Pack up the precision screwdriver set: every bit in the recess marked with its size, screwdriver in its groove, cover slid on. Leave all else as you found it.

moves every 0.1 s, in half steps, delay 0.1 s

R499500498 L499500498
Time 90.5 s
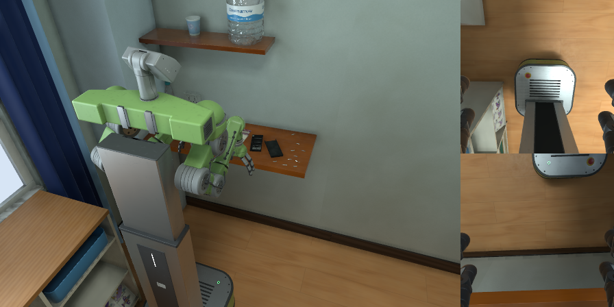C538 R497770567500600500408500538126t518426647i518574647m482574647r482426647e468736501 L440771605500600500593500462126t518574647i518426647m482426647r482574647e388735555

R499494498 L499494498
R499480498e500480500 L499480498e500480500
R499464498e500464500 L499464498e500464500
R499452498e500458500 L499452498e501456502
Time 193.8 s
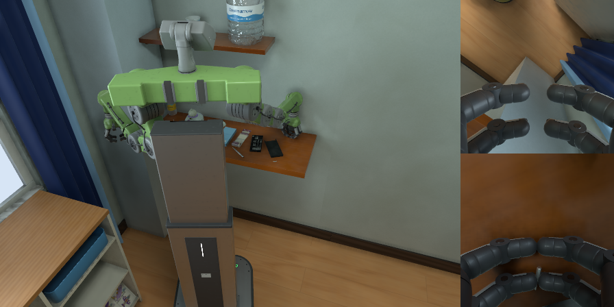C538 R580796666500600500424500565000t518493630i518507630m482508630r482492630e541720600 L339758621500600501405500470014t518515631i518486630m482486630r482515630e388724567

Rt500501498i500497497m500497497r500503497
Rt500503497i500494495m500493495r500506495
R497496495t500504497i500493495r500507495
R492488488i500494497
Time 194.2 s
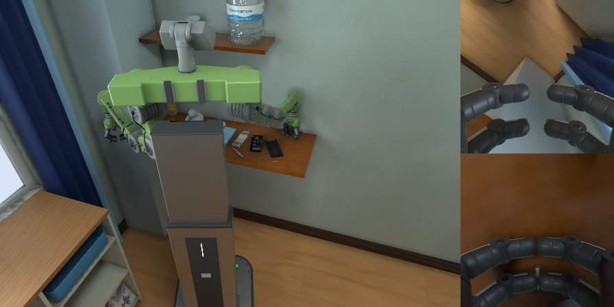C538 R580797666500600500424500565000t518493629i518506629m482507630r482493630e541720600 L339758621500600501405500470014t518515631i518486630m482486630r482515630e388724567

R482486476
R467490460
R463498457
R474504471
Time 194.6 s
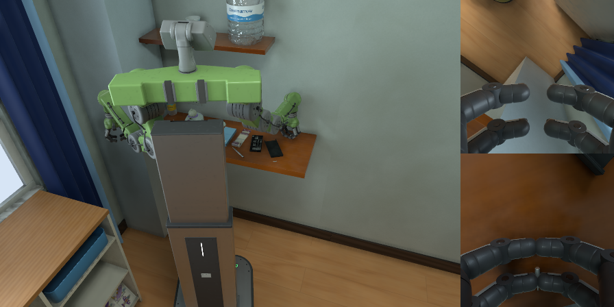C538 R576795661500600500424500565000t518493629i518505629m482507630r482493630e537728594 L339758621500600501405500470014t518515631i518486630m482486630r482515630e388724567

R489506486t500502499i500497498m500495497r500505497
R497508495t500500501i500499500m500498499r500502499
Rt500499500i500501500m500499499r500501499
Rt500496501i500505501m500503500r500498500
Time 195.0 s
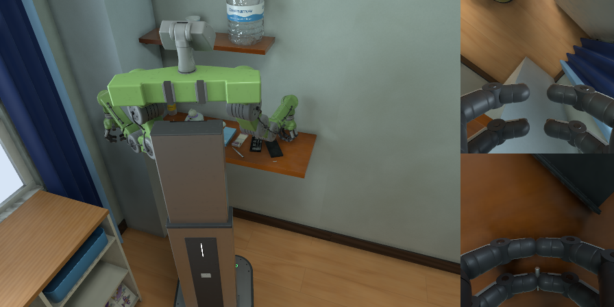C538 R572796657500600500424500565000t518493630i518506629m482507630r482493630e534732590 L339758621500600501405500470014t518515631i518486630m482486630r482515630e388724568

Rt500493501i500508501m500506501r500494501
Rt500493501i500508501m500507501r500493501
Rt500496500
hold
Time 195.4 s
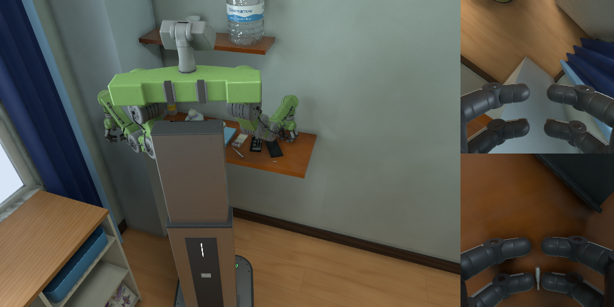C538 R572796657500600500424500565010t518486631i518512630m482512631r482488631e534732590 L339758621500600501405500470014t518515631i518486630m482486630r482515630e388724567

hold
hold
R499492498
R498480497
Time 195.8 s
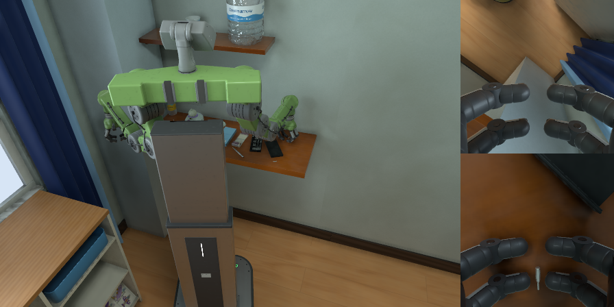C538 R572796657500600500424500565014t518485630i518515631m482515631r482485631e534732590 L339758621500600501405500470014t518515631i518486630m482486630r482515630e388724568

R498472497
R501470497
R501478497
R501488497
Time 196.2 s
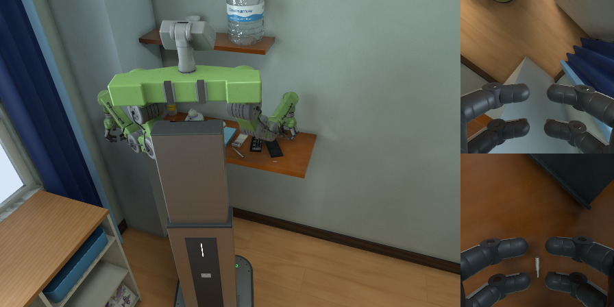C538 R572791657500600500424500565014t518485630i518515631m482515631r482485631e534732590 L339758621500600501405500470014t518515631i518486630m482486630r482515630e388724567

R499496498
hold
hold
R502486499
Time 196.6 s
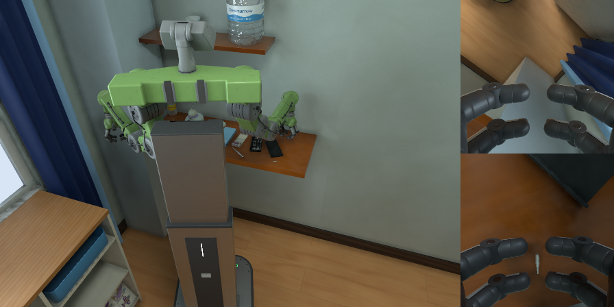C538 R572790657500600500424500565014t518485630i518515631m482515631r482485631e534732590 L339758621500600501405500470014t518515631i518486630m482486630r482515630e388724568

R505476504
R520482520
R533494536
R528504532
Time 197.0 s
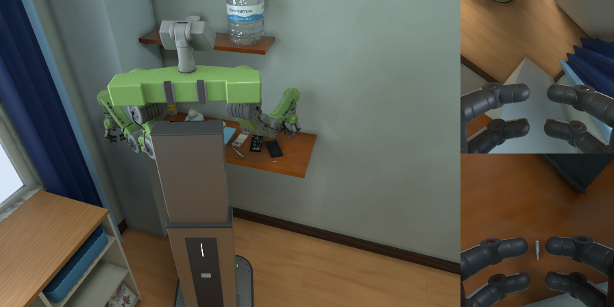C538 R575787661500600500424500565014t518485630i518515631m482515631r482485631e536729593 L339758621500600501405500470014t518515631i518486630m482486630r482515630e388724567

R516510518
hold
hold
hold
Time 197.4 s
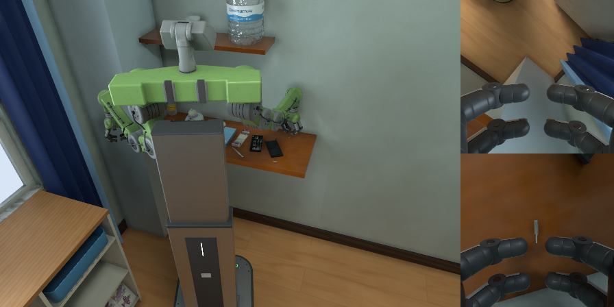C538 R579788665500600500424500565014t518485630i518515631m482515631r482485631e539723598 L339758621500600501405500470014t518515631i518486630m482486630r482515630e388724567

hold
R499508498
R500518500
R502528499
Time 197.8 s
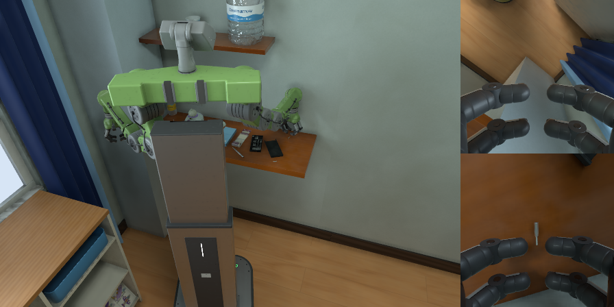C538 R578789664500600500424500565014t518485630i518515631m482515631r482485631e539723598 L339758621500600501405500470014t518515631i518486630m482486630r482515630e388724567

R501534497
R500528496
R498516497
R499506498
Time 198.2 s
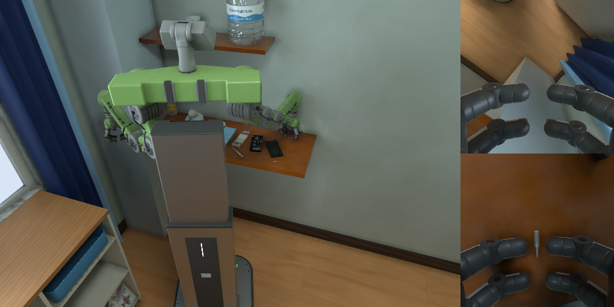C538 R579796665500600500424500565014t518485630i518515631m482515631r482485631e540722598 L339758621500600501405500470014t518515631i518486630m482486630r482515630e388724567

hold
hold
Rt500504500i500498500m500497500r500503500
Rt500506500i500495500m500495500r500505500
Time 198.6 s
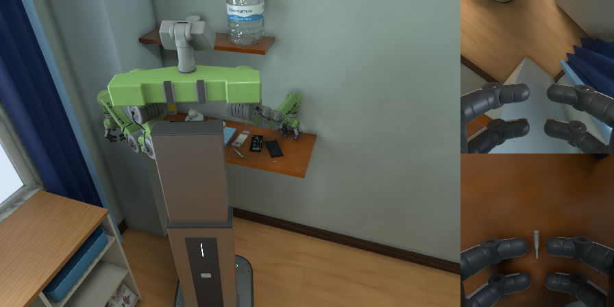C538 R579796665500600500424500565014t518485630i518515630m482514630r482485630e540722599 L339758621500600501405500470014t518515631i518486630m482486630r482515630e388724567

hold
Rt500504500i500495500m500495500r500505500
Rt500503500i500496500m500495500r500505500
Rt500503500i500496500r500505500
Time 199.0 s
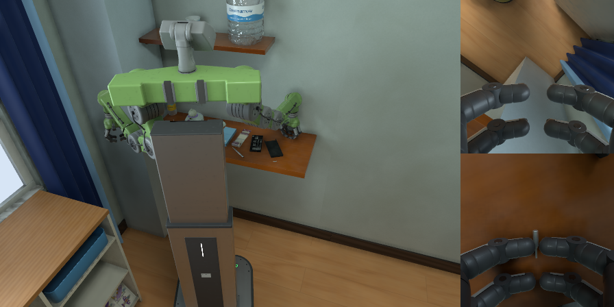C538 R578797665500600500424500565002t518492630i518509630m482509630r482491630e540722599 L339758621500600501405500470014t518515631i518486630m482486630r482515630e388724568

Rt500503500i500496500m500496500r500504500
Rt500499500i500499500m500499500r500501500
Rt500501499i500497498m500496498r500503498
Rt500502498i500495497m500495497r500505497
